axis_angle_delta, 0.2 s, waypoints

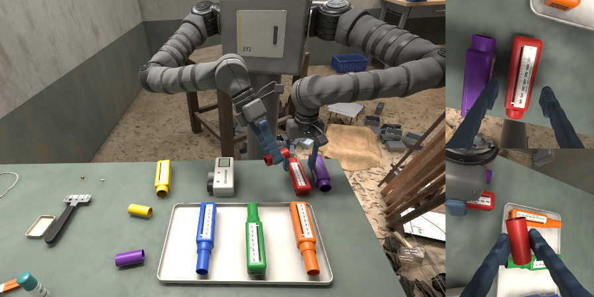R 535 150 172, 24 55 -80, 72 45 53, 27. L 419 213 65, 0 0 -100, 37 -93 0, 65. Camera 1073 225 609, -74 -31 -60, -35 94 -6

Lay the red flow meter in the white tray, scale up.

right position: 0.0 0.0 0.0; gripper: 1.4
left position: 0.0 0.0 -3.1; rotation: -0.66 -0.60 -0.45 0.1
